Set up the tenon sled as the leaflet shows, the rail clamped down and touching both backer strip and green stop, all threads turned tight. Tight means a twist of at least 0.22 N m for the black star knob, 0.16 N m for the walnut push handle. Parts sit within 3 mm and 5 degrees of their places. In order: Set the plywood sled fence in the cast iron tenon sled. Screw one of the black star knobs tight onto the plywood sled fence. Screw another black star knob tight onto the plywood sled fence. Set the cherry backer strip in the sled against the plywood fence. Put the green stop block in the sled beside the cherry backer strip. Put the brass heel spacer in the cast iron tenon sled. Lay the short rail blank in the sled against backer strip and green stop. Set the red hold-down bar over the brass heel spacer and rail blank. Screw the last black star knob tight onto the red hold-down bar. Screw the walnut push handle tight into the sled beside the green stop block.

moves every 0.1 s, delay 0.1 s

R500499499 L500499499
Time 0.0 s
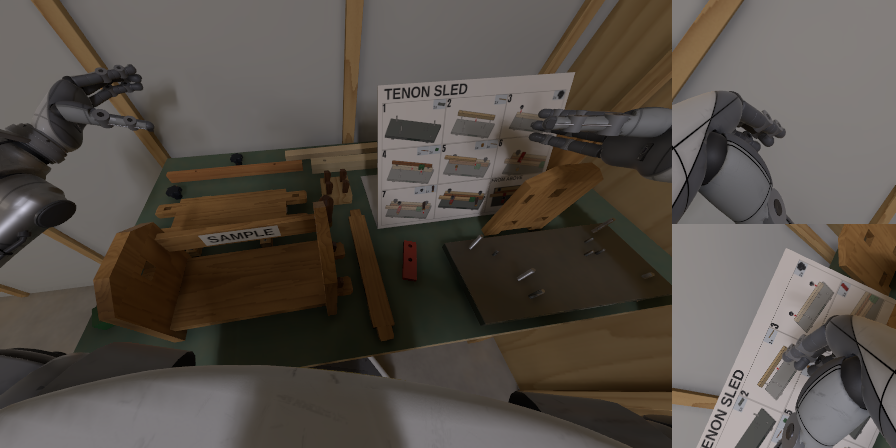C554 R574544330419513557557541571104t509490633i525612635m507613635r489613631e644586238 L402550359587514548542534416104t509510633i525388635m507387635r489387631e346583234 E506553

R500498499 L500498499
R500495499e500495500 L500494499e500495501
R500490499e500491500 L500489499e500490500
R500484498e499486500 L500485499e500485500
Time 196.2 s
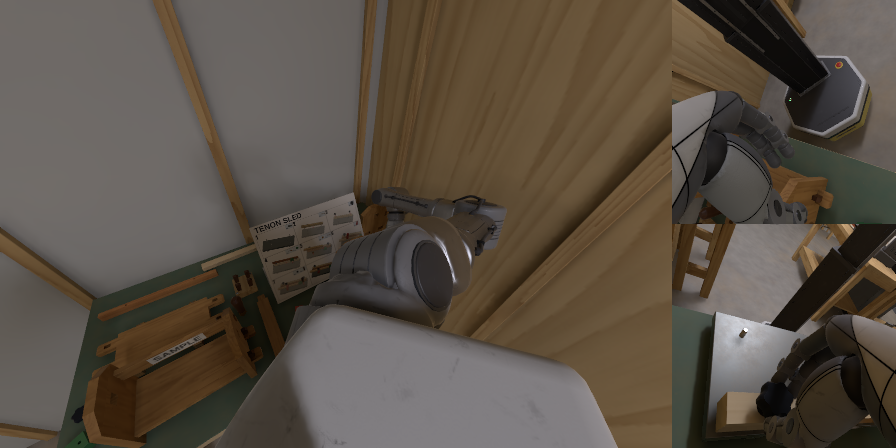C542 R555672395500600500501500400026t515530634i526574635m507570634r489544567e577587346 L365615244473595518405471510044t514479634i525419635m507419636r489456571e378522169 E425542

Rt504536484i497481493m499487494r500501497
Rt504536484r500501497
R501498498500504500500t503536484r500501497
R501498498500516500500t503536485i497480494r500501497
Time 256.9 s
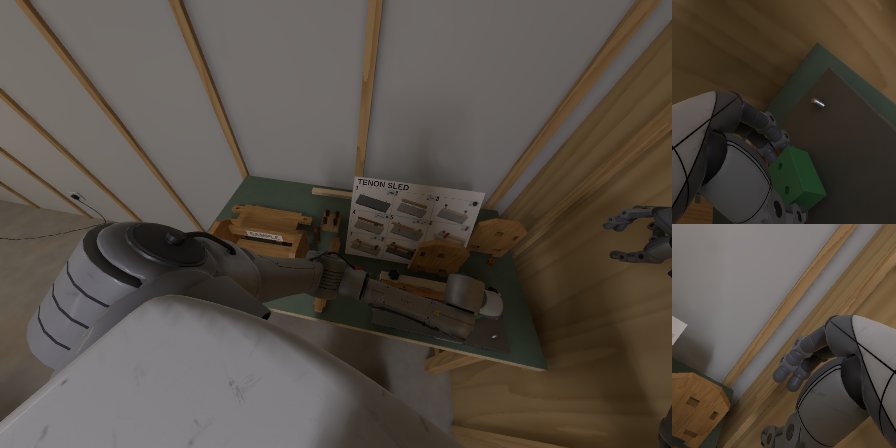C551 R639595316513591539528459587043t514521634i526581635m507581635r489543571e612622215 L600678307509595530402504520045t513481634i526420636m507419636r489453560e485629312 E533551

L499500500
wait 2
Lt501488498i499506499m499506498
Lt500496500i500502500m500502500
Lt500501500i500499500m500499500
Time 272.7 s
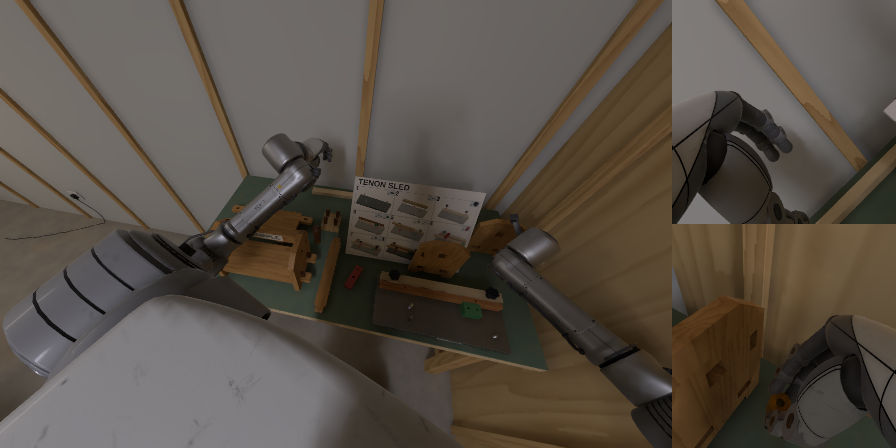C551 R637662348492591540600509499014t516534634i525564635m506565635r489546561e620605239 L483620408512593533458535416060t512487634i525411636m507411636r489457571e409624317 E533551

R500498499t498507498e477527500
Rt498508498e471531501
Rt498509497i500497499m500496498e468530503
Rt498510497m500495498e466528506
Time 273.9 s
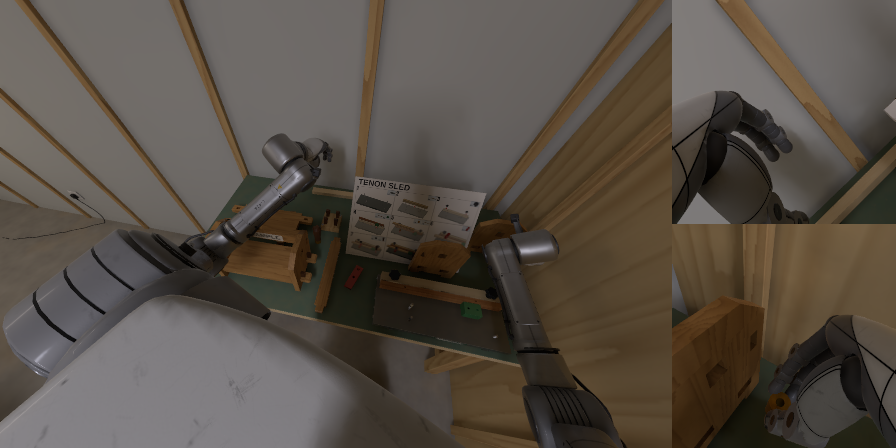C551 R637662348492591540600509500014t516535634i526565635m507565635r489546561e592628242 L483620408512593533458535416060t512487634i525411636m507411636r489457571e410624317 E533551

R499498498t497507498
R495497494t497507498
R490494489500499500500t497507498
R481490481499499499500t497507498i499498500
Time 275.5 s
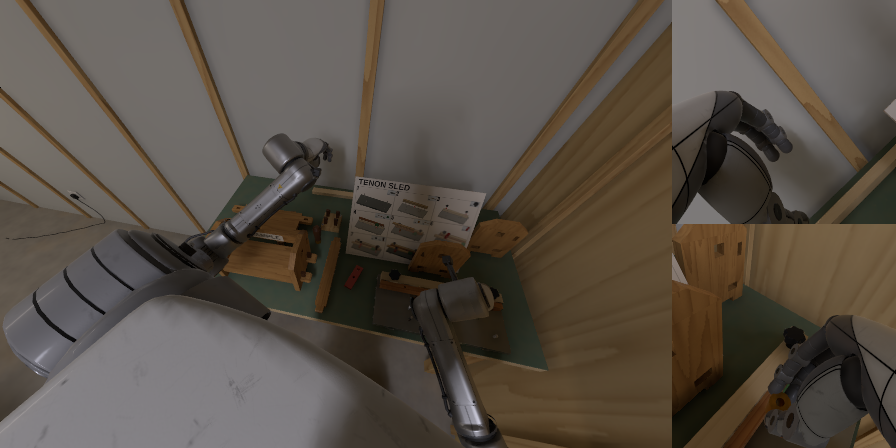C551 R580662311494594533600505503014t516535634i525565635m507565635r489546561e565646212 L483620408512593533458535416060t512487634i525411636m507411636r489457571e410624317 E533551

R444504478497495499500t496510497e473504487
R452502481497495500500t496510497e478502491
R463503485498496500500t496510497
R479508492t496510497
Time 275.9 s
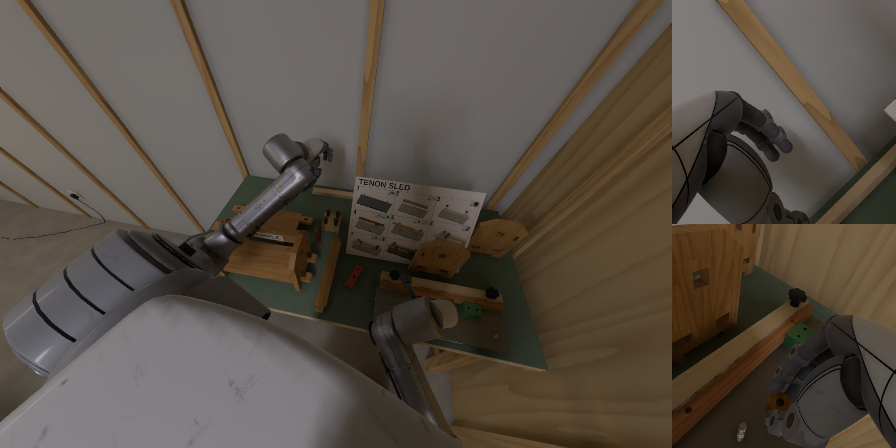C551 R556665302495595530600503509014t516535634i525565635m507565635r489546561e552648205 L483620408512593533458535416060t512487634i525411636m507411636r489457571e410624318 E533551

R492511496t496508498i500497499m500495498
R498508498499499501500t497506498i500498499m500496498
Rt497506498
Rt497507498
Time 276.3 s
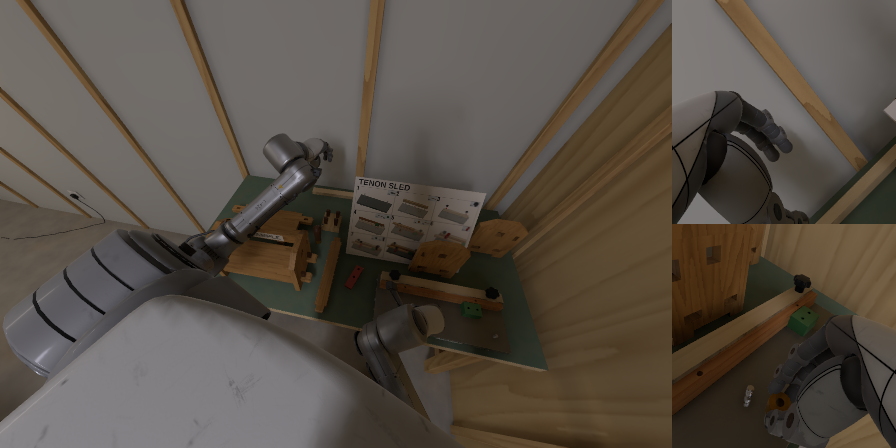C551 R552669301494596528599503511014t516535634i526564635m507565635r489546561e551648203 L483620408512593533458535416060t512487634i525411636m507411636r489457571e410624318 E533551

Rt497507498m500496499
R501499499t497507498
R501501499501500500500t497507498
R502504498t497507498
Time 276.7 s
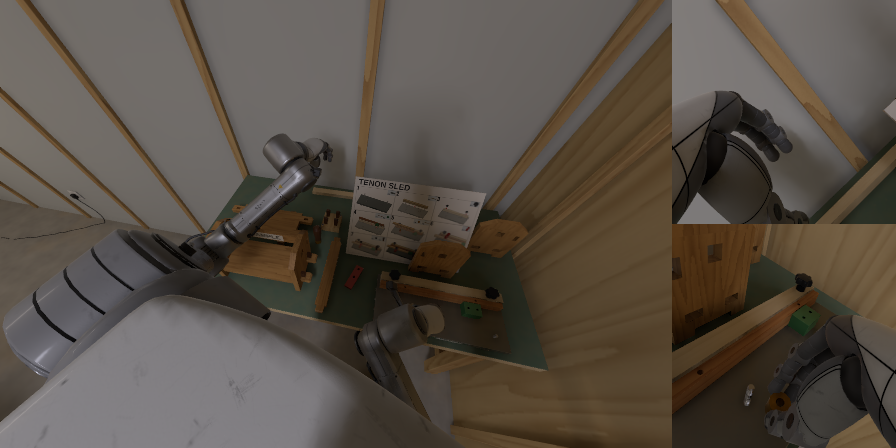C551 R552669301494596528599503511014t516535634i526565635m507566635r489546561e551648203 L483620408512593533458535416060t512487634i525411636m507411636r489457571e410624318 E533551

R502506498501500499500t497507498
R501506498t497507498
R500506498501499500500t497507498
R500505498t497507498
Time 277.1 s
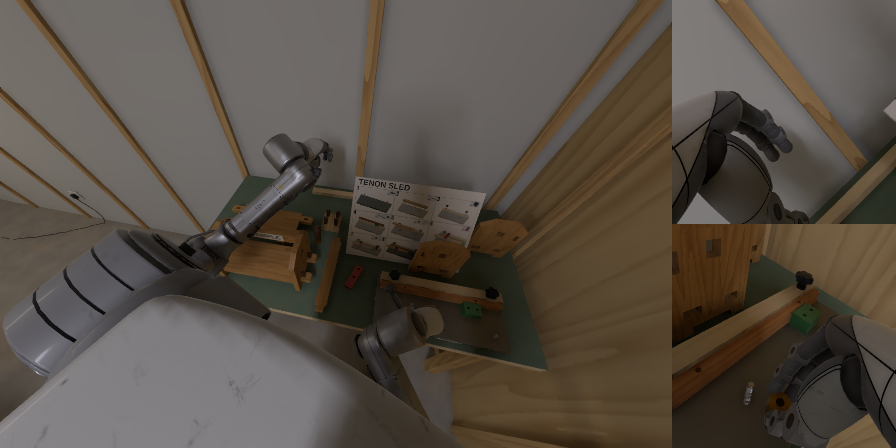C551 R552672301494595530599502511014t516535634i526565635m507566635r489546561e552648201 L483620408512593533458535416060t512487634i525411636m507411636r489457571e410624318 E533551

R500503499t497507498
Rt497507498
Rt497507498
Rt497507498
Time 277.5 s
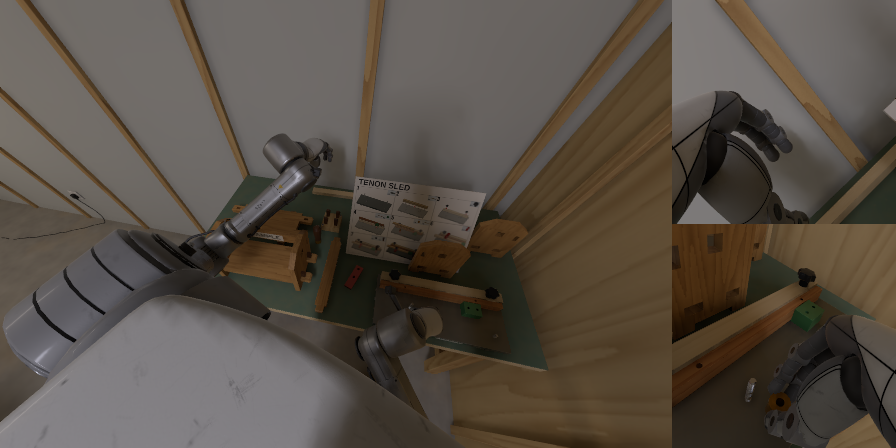C551 R552673301494595530599503512014t516535634i526565635m507566635r489546561e552648201 L483620408512593533458535416060t512487634i525411636m507411636r489457571e410624318 E533551

R501500498t497507498
R501503498t497507498
R500507499t497507498e503500500
R500512499t497507498e504500500
R501513499t497507498
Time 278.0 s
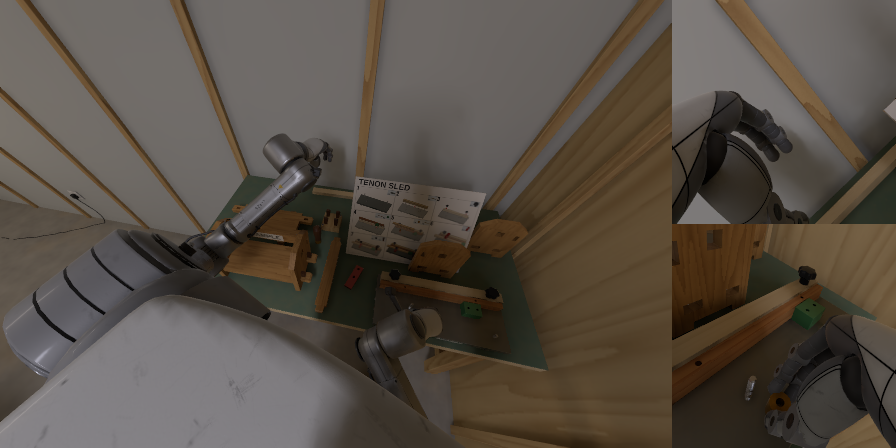C551 R552675301494595530599503512014t516535634i526565635m507566635r489546561e553648200 L483620408512593533458535416060t512487634i525411636m507411636r489457571e410624318 E533551

R500511499t497507498
R500507499t497507498
Rt497507498
Rt497507498
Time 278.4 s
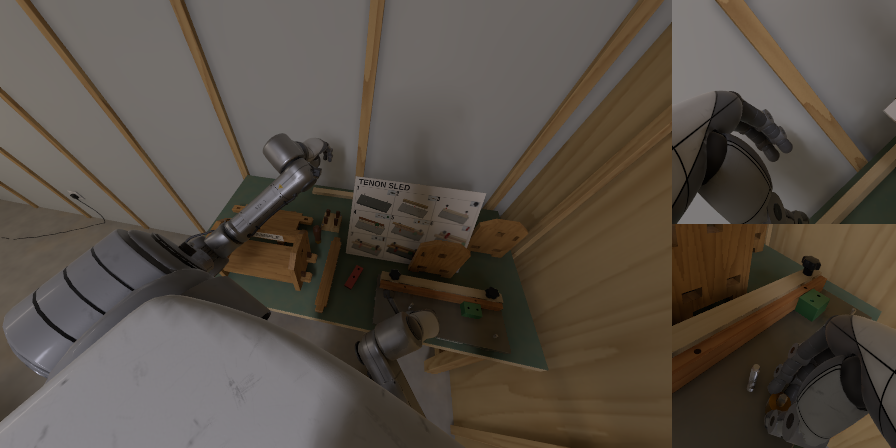C551 R552679301494595530599503512014t516535634i526565635m507565635r489546561e553648200 L483620408512593533458535416060t512487634i525411636m507411636r489457571e410624318 E533551

Rt497507498m499495498
Rt497507498
Rt498505499m500497499
R500500498t499501500i500499500m501499500
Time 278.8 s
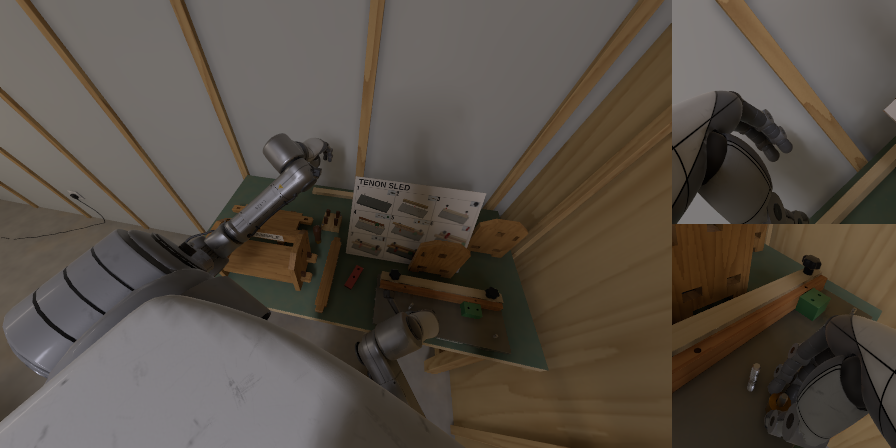C551 R552679301494595530599503512014t516535634i526565635m506565635r489546561e553648200 L483620408512593533458535416060t512487634i525411636m507411636r489457571e410624318 E533551

Rt500499500i500501500m501501500
hold
Rt500499500i500501500m500501500
Ri500501500m500502500
Rt499497500i500504500m500504500
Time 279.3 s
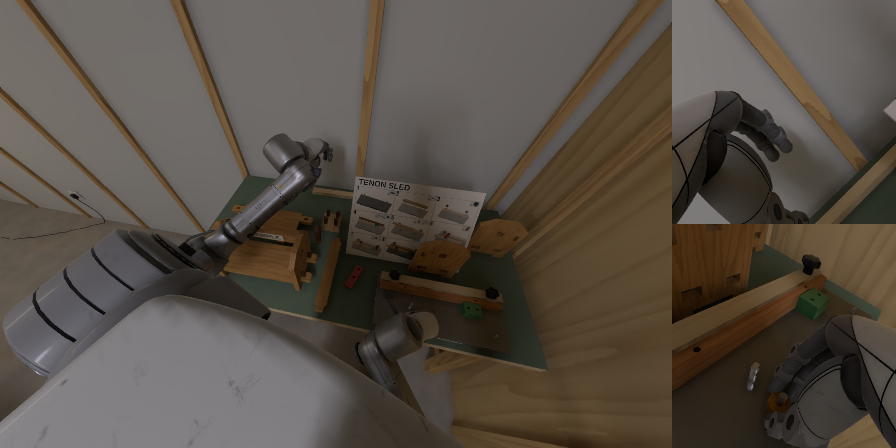C551 R552679301494595530599503512017t516533634i526566635m507567635r489546561e553648199 L483620408512593533458535416060t512487634i525411636m507411636r489457571e410624318 E533551

Rt499495500i500508500m500508500r500499503
Ri500506500m500506500r500499506
Rr500499506
Rr500499506
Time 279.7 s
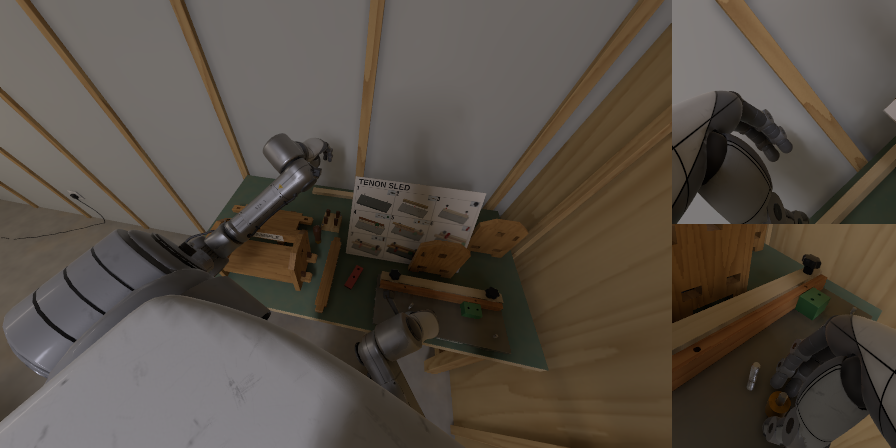C551 R552679301494595530599503512029t515528634i526573635m507574635r489545566e553648199 L483620408512593533458535416060t512487634i525411636m507411636r489457571e410624318 E533551

Rr500498505
hold
Rm499500500r500499502
hold
hold
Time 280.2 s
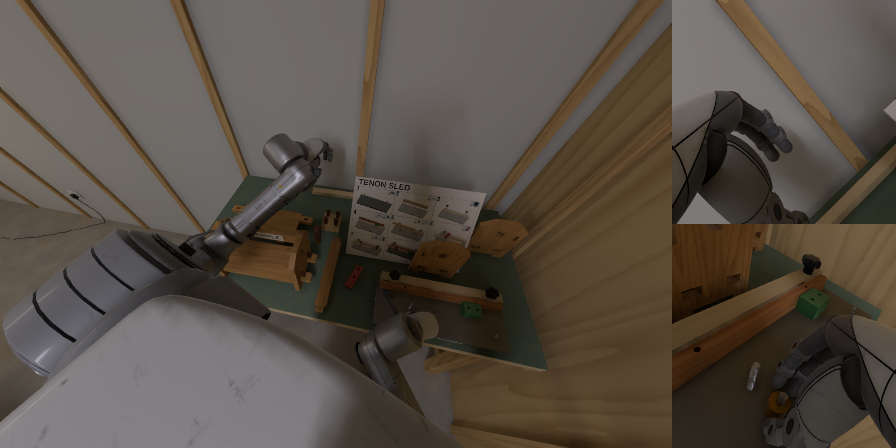C551 R552679301494595530599503512030t515528634i526573635m506574635r489543571e553648199 L483620408512593533458535416060t512487634i525411636m507411636r489457571e410624318 E533551

hold
Lt499503501i500496501m500499500r500500502
Lt498510501i500488501m500492500r500502516
Lt497518500i500483500m500484500r499489543
Lt497519498i499485499m499480500r498456556
Li499490499m499484500r499429541
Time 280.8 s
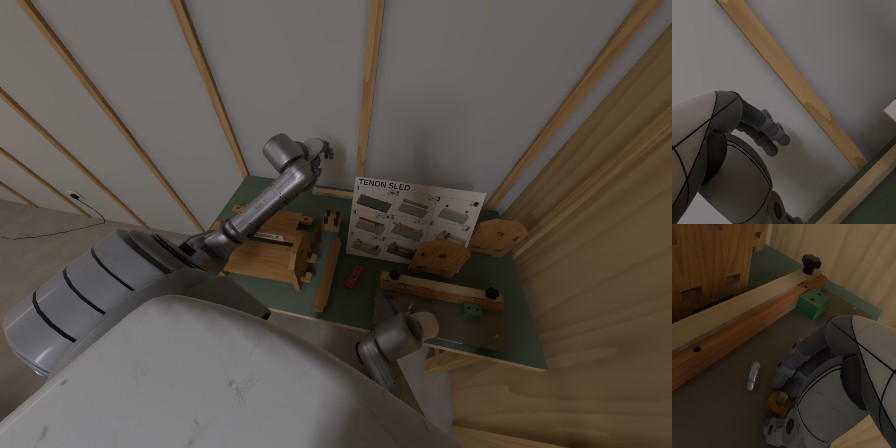C551 R552679301494595530599503512030t515528634i526573635m506574635r489543571e553648199 L483620408512593533458535416092t510504634i525394636m507396636r488446615e410624318 E533551

Li500493499r501447518
Lr501473501
Lt500501500r501490498
Le498497502
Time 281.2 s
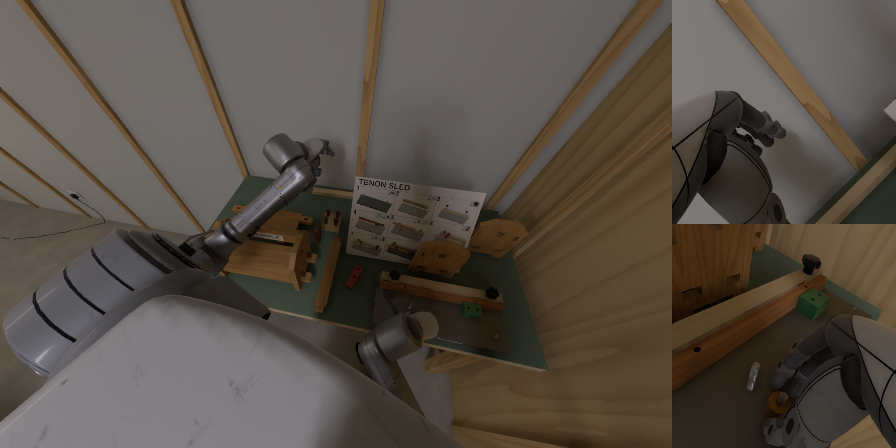C551 R552679301494595530599503512030t515528634i526573635m506574635r489543571e553648199 L483620408512593533458535416104t509510633i525389635m506387636r488391632e410624318 E533551

Le482484508
Lr500499500e467468515
Le462458518
Le466455519
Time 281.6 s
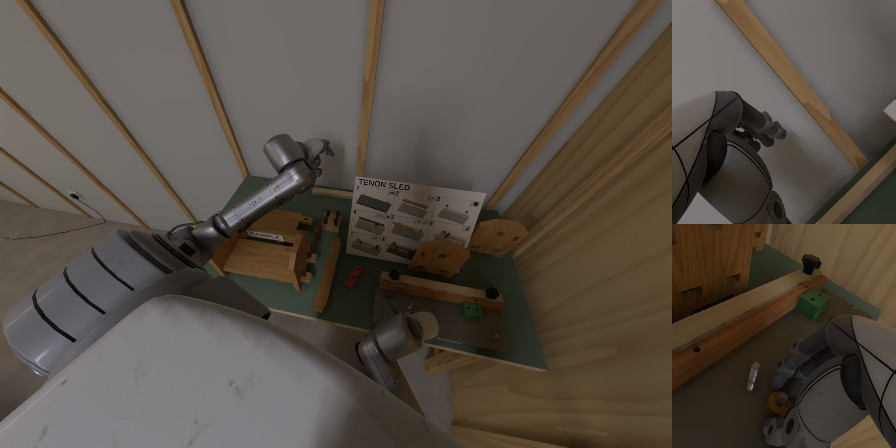C551 R552679301494595530599503512030t515528634i526573635m506574635r489543571e553648199 L483620408512593533459535416104t509510633i525389635m506387636r489387631e399613323 E533551

R501500499 Le470453518
Le475451518
Le480450518
Le485451517
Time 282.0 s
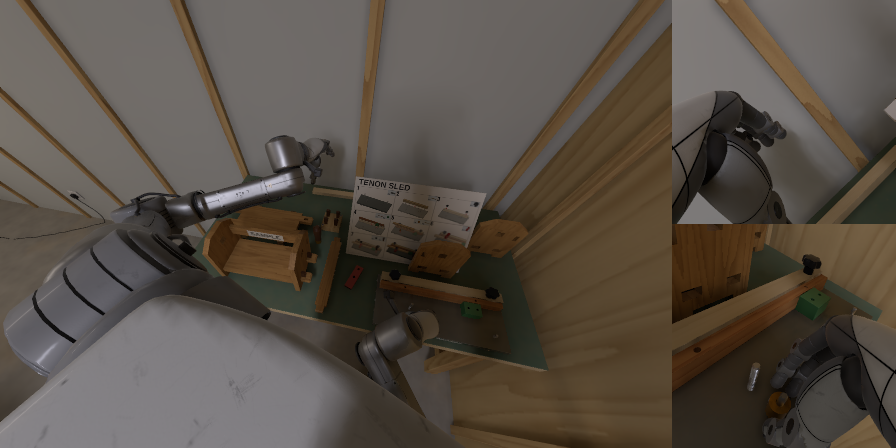C551 R553680301494595530599503512029t515528634i526573635m506574635r489543571e553648199 L484620408512593534459535416104t509510633i525389635m506387636r489387631e388593330 E533551

Le489452516
Le493454515
Le497462512
L500498499500500500500
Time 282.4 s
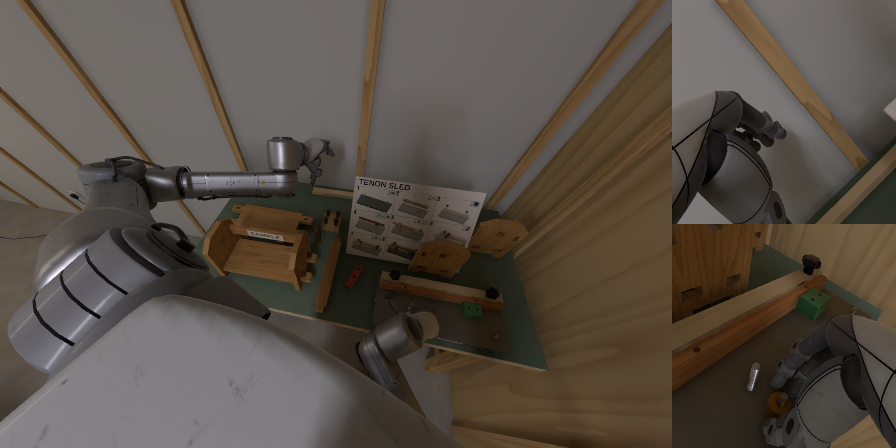C551 R553679301494595530599502512030t515528634i526573635m506574635r489543571e553648199 L483620408512593534459535416104t509510633i525389635m506387636r489387631e385575336 E533551

hold
hold
hold
R500493499 L501503502499499499500t500499501i499500500m500502500r500502500
R501486499t500499500i499501500m501500501 L503508507t501496501
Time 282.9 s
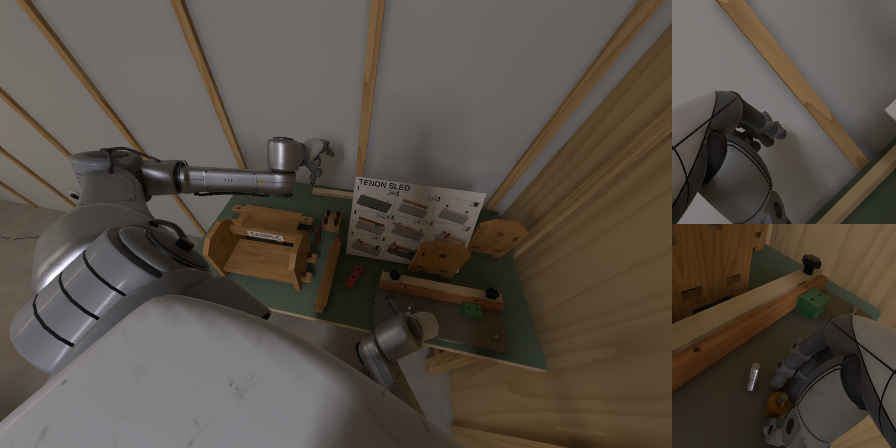C551 R553680301494595530599503512030t515528634i526573635m506574635r489543571e553648199 L483620408512593533459535416104t509510633i525389635m506387636r489387631e385574336 E533551

R503474502 L505514512498498499500t501495501i500503500m500505500r500505500e510511506
R508464505500498499500i500502500m500501500e506501516 L506518515498497499500t500496501i501500500m501500500e513514507
R518458512501495498500e517499522 L506520517498497499500t500502500i500498500m500500499r500501500
R528457518501492498500t500499500e526496526 L506520517498497498500t500499500i500499499m500502500r500502500
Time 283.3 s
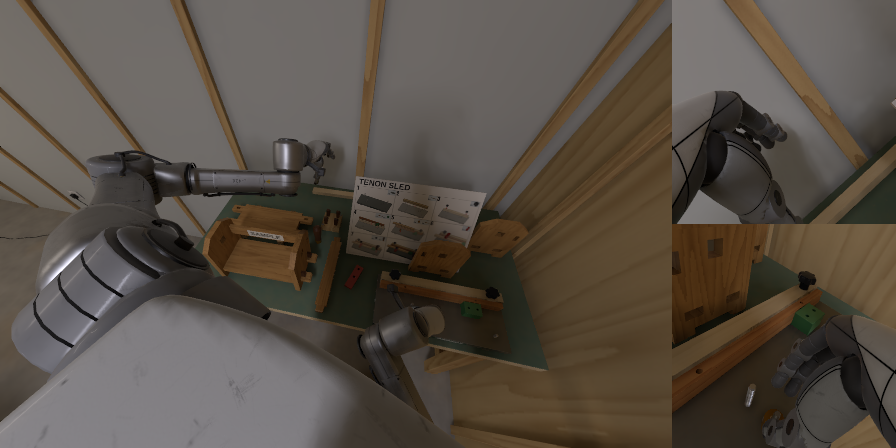C551 R555667302494595530599502514031t515527634i526574635m507574636r489543571e556647205 L485627414512594531462533414098t509506634i525393637m507390636r489392631e390580339 E533551

R537459519501490498500i500501500m500501500e533494526 L506520517498497498500t501496500i500504500m500507500r500505500
R544462517501490497500t500498500i500501500m500502500e538492521 L506519517498497499500t501492500i500508500r500507500
R550468509500491497500i500501500e541490511 L506519517498497499500i500510500m500507500
R554472501500491497500i500501500e543488502 L506519517498497498500t501494499i500509499m500505500r500505500
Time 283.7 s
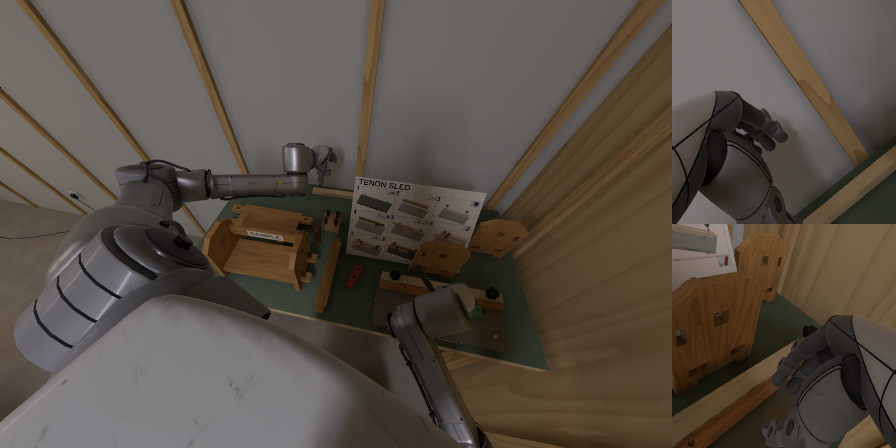C551 R571650310493595530596498528034t514526634i526576635m507576635r489543571e571644213 L488636422513595527467530411087t510500635i525398636m507396636r489397631e397586341 E533551

R556475495500492498500t500499500i500501500e544487495 L505520516498496498500t501497500i500503500m500505500r500505500
R557477493500493498500t500499500i500502500m500501500e543485491 L505520516498496499500t501496500i500503500m500505500r500506500
R557478492500493498500t500499500e542483489 L506520517497497499500t501496500i500505500m500505500r500505500
R557478492500492497500t500498500m500501500e542481487 L506520518497497499500t501495500m500506500r500505500
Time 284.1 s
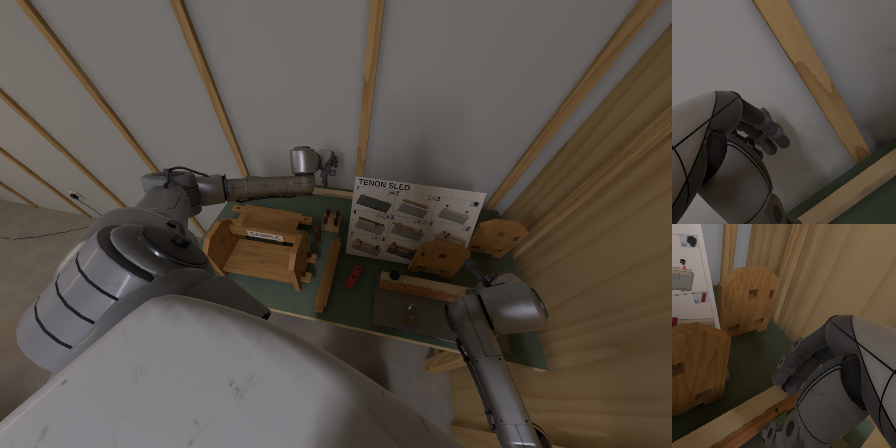C551 R595641309492596528592496539037t514525634i526577635m507577635r489543571e590638209 L490646430514596524472527408076t511495634i525404636m506403636r489403631e405592343 E533551

R555478491500488494500i500501500m500501500e542478480 L506523519496496499500t501493500m500505500r500505500
R550479491501483490500m500501500e542474471 L507524520496496499500t501495500i500505500m500506500r500506500
R538482491503477486500t500499500m500501500 L508526521495496500500t501494500i500505500m500505500r500505500
R525486490504473482500t500499500i500501500m500501500 L507529521494496500500t501496500i500505500m500506500r500505500
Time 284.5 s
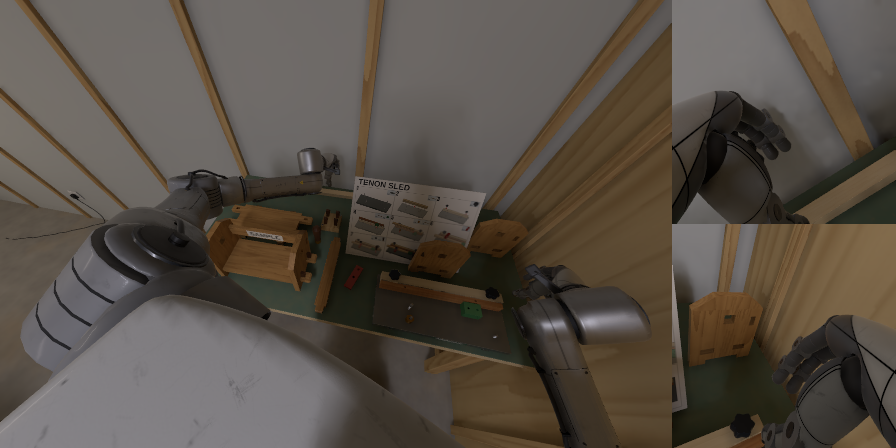C551 R617632306497596527581487558039t514523634i526579635m507579635r489543571e607627197 L492657439514597518477521405062t512489634i525411635m506409636r489410631e416597347 E533551

R514491490504471479500 L507531519494497500500t501496500i500505500m500505500r500505500
R507494492503471479500 L505531515495497501500t501496500i500505500m500505500r500505500
R502497494501477484500 L503525508t501496500i500505500m500506500r500505500
R500499495501484489500 L501517502t501496500i500504500m500505500r500504500
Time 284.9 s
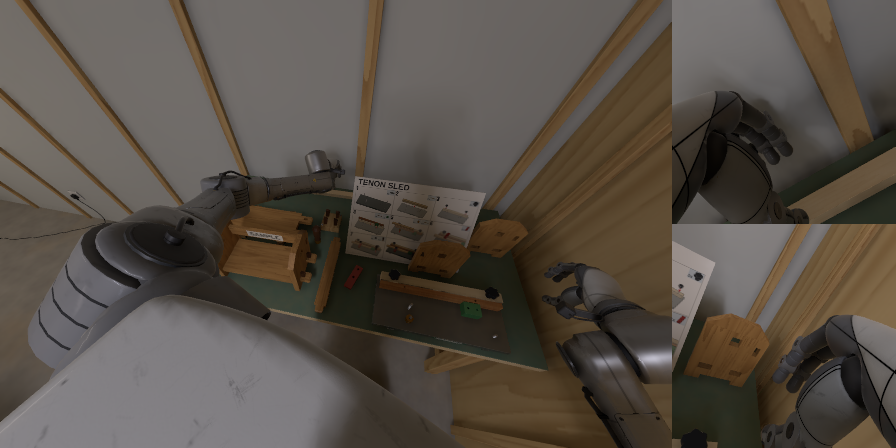C551 R623627304513594532544466583041t514522634i526579635m507579635r489543571e616616182 L495670446513599509481512403051t513484634i525417636m506416636r489416631e430600350 E533551

R499500497501492494500 L499509500t501496500r500503500
L498502499t500499500
Lt500494499i500504499m500502499
Lt500498500i501500500m500500499
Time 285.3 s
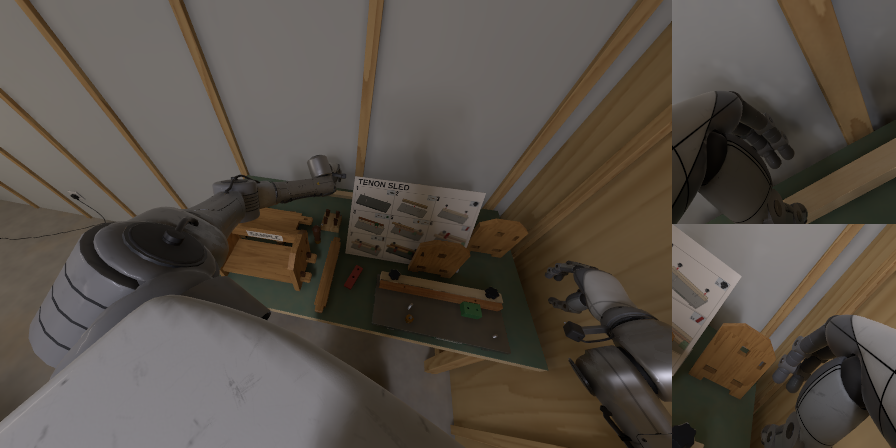C551 R624627303517593534532462587041t514522634i526579635m507579635r489543571e617614179 L495674447513599510481512403043t514480634i525420635m506420636r489419631e432602349 E533551

Lt500496500i500502500m500501500
Lt500501500i500498500m500499500
L500502499t500501500i500499500
L500508499
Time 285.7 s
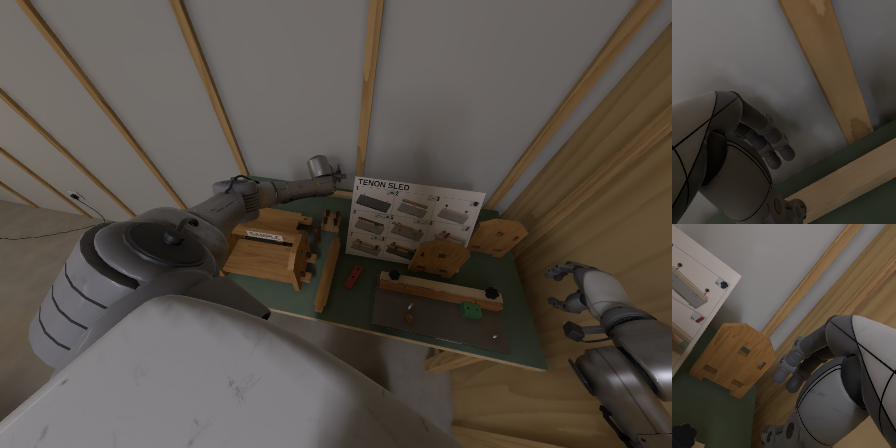C551 R624628303516593534533462587041t514522634i526579635m507579635r489543571e617614179 L495674447513599510481512403040t514477634i525421635m506421635r489420631e432602349 E533551

L500516499t500498500i500502500m500501500r500501500
L500522499t500493499i500504500m500502500
L500523499500500500500t500501500i500499500m500499500r500502500
L500519499t500497500i500502500m500501500
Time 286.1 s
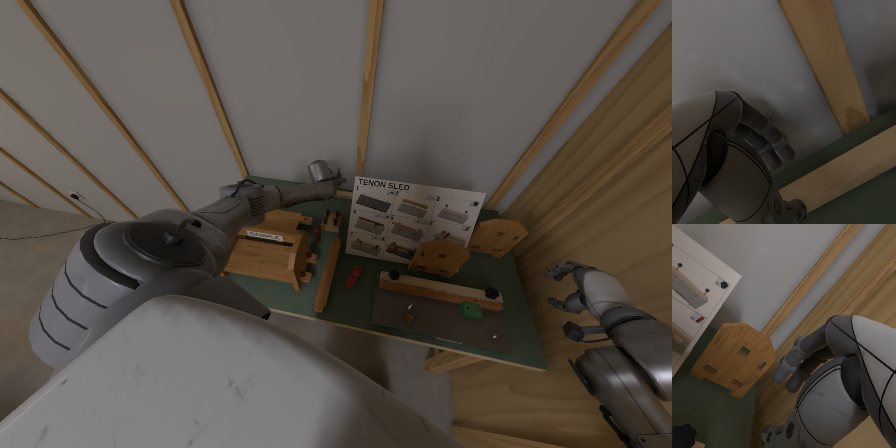C551 R624628303516593534533462587041t514522634i526579635m507579635r489543571e617614179 L495680447513599510481512403037t514476634i525423635m506421635r489420631e436605348 E533551

L500511498t499503501i500499500
hold
hold
L499499499
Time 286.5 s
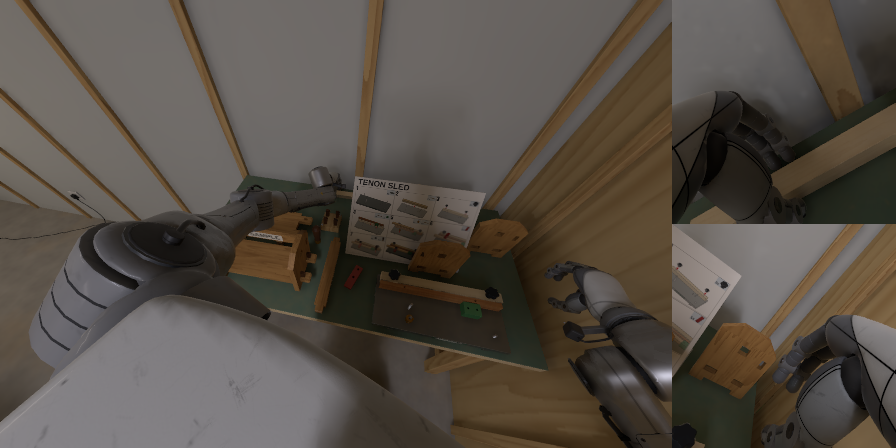C551 R623628303516593534533462587041t514522634i526579635m507579635r489543571e617614179 L495686447513599510481512403038t514476634i525422635m506422635r489422631e441607346 E533551

hold
hold
Lt501496500i500503500m500503500r500503500
Lt501494500i500504500m500504500r500505500
Li500504500m500504500
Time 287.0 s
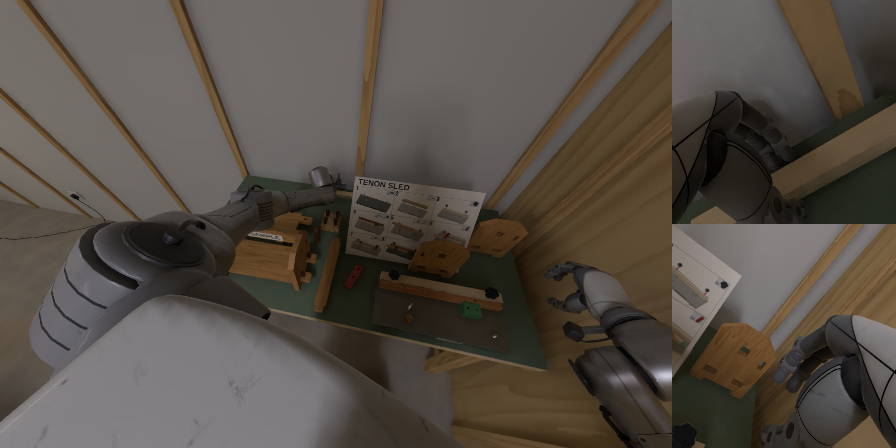C551 R624628303516593534533462587041t514522634i526579635m507579635r489543571e617614179 L495686447513599510481512403033t515474634i525425635m506424635r489424631e441607347 E533551

Lt501495500i500504500m500504500r500505500
Lt501495500i500504500m500504500r500505500
Li500504500m500504500r500505500
Lt500499499i500501500m500499500r500501500
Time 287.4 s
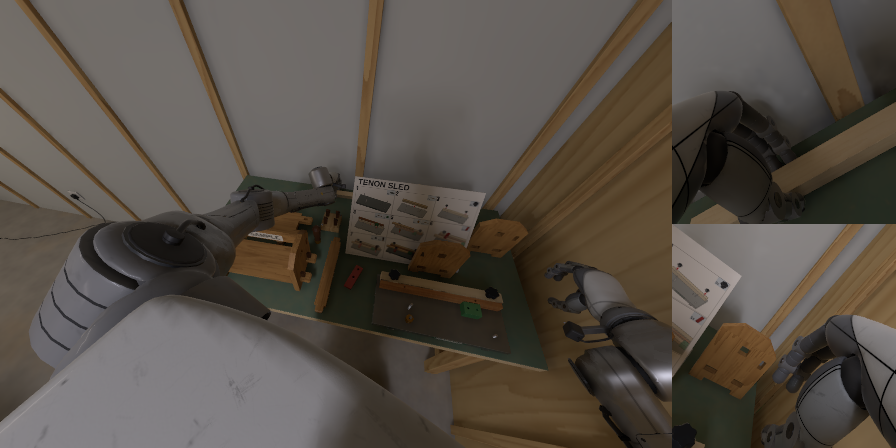C551 R624628303516593534533462587041t514522634i526579635m507579635r489543571e617614179 L495686447513599510481512403026t515471635i525429636m506428635r489429632e441607346 E533551

Lt501484495i499507498m500503499r500503499
Lt504468488i498515495m500507497r500505498
Lt505459482i497522492m500512496r500507498
Lt505460482
Lt505461482i498523491
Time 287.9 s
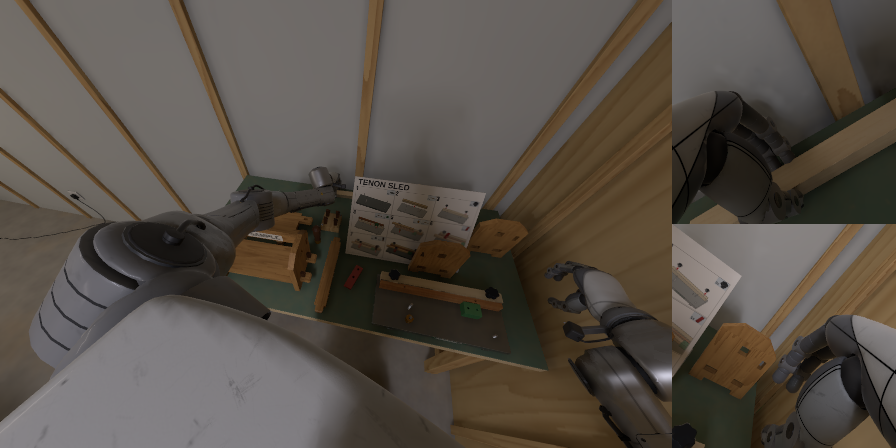C551 R624628303516593534533462587041t514522634i526579635m507579635r489543571e617614179 L495687447513599510481512403022t516468634i524429635m507429635r489429631e441607346 E533551

Lt504461482
Lt504461482m499512495
Lt504461482
L497498499t504461482
L492498499t504461482
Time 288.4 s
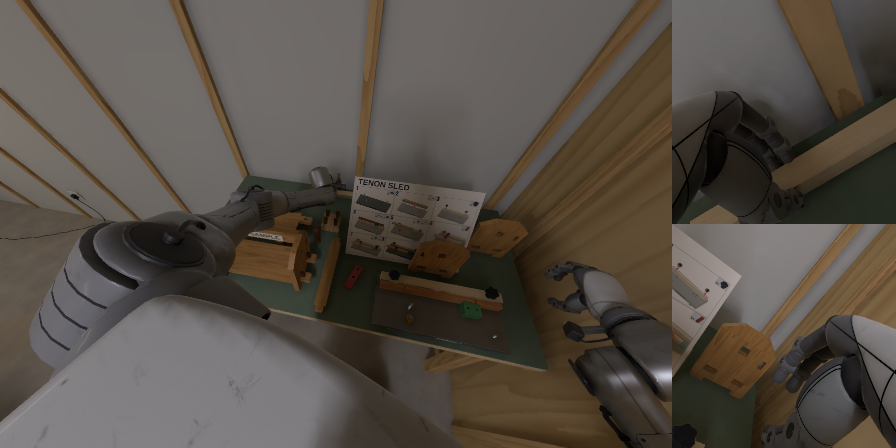C551 R624628303516593534533462587041t514522634i526579635m507579635r489543571e617614179 L495686447513599510481512403022t516468634i525429635m506429635r489429631e441607346 E533551

L485498500t504461482m500511496
L480498501t504461482
L478498501t504461482
L477498501t504461482e488493503
